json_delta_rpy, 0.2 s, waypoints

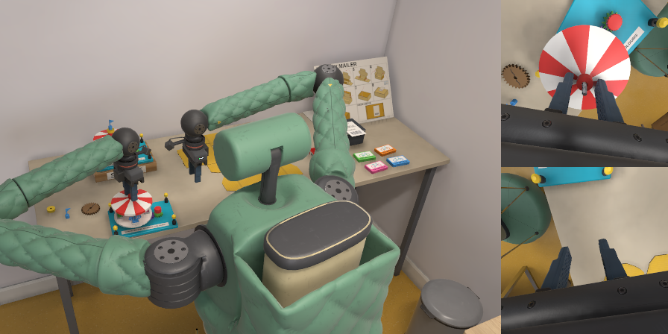R 567 -82 152, 0 0 -100, 99 -11 0, 40. L 608 138 125, 0 0 -100, -99 -14 0, 32. Camera -625 568 1155, 65 -49 -58, -56 -83 6

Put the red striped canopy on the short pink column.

{"right": {"position": {"x": 0.1, "y": 0.0, "z": 0.0}}, "left": {"position": {"x": 0.7, "y": -0.7, "z": 0.0}, "rotation": {"roll": 0.0, "pitch": 0.0, "yaw": 0.2}}}
